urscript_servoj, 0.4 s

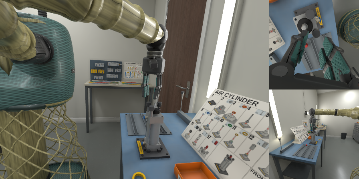R joints 114 69 70 118 99 88 172, 625 -367 247, 0 0 -100, -82 57 0, 36. Torso joints 711. Base. Camera 471 -862 376, 16 96 -22, 99 -15 6
servoj([1.9846, 1.2072, 1.2301, 2.0618, 1.7230, 1.5435, 3.0070])
rq_move(173)
set_torso([0.711])
set_base([0.000, 0.000, 0.0000])

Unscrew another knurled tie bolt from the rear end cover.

servoj([2.0414, 1.1960, 1.1468, 2.0619, 1.7300, 1.5107, 3.0140])
